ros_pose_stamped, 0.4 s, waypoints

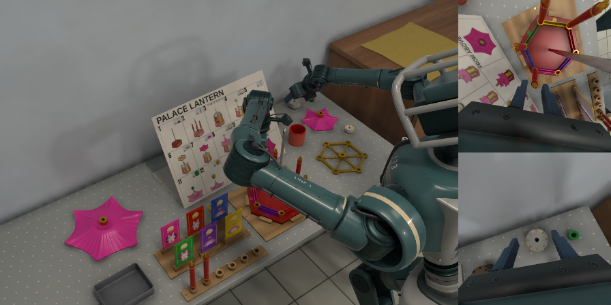R 715 -338 41, 57 -15 -81, -26 -97 -1, 66. L 510 100 149, 0 0 -100, -71 70 0, 29. Base. Camera -202 918 1175, 52 -52 -68, -69 -72 2
right_pose: {position: {x: 0.7153, y: -0.3380, z: 0.0415}, orientation: {x: 0.943, y: -0.126, z: 0.304, w: 0.037}}
right_gripper: {position: 0.0662}
left_pose: {position: {x: 0.5100, y: 0.0999, z: 0.1495}, orientation: {x: -0.384, y: 0.923, z: -0.002, w: 0.000}}
left_gripper: {position: 0.0287}
base: {forward: 0.0000, left: 0.0000, turn_left: 0.000}

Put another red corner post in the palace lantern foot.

right_pose: {position: {x: 0.7151, y: -0.3380, z: 0.0412}, orientation: {x: 0.943, y: -0.126, z: 0.304, w: 0.037}}
left_pose: {position: {x: 0.4864, y: 0.1566, z: 0.2003}, orientation: {x: -0.384, y: 0.923, z: -0.002, w: 0.000}}
